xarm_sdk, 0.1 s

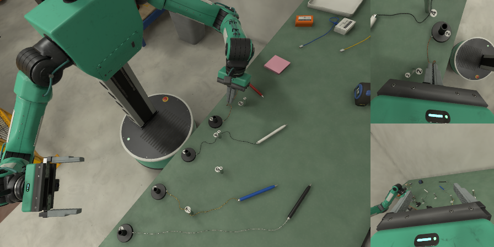R 518 -411 288, 76 65 -7, 61 -74 -28, 110. L 585 132 34, 4 -32 -95, -100 -10 -1, 2. Camera 875 -269 753, -44 26 -86, 75 63 -20
right.set_servo_cartesian([518.3, -411.0, 287.8, -104.0, -73.0, -35.8])
right.set_gripper_position(850)
left.set_servo_cartesian([585.4, 132.5, 34.1, -179.6, -18.9, -84.5])
left.set_gripper_position(15)

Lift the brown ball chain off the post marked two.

right.set_servo_cartesian([518.2, -410.9, 287.9, -104.0, -73.1, -35.8])
left.set_servo_cartesian([577.1, 132.7, 21.9, -179.5, -18.9, -84.5])
left.set_gripper_position(42)
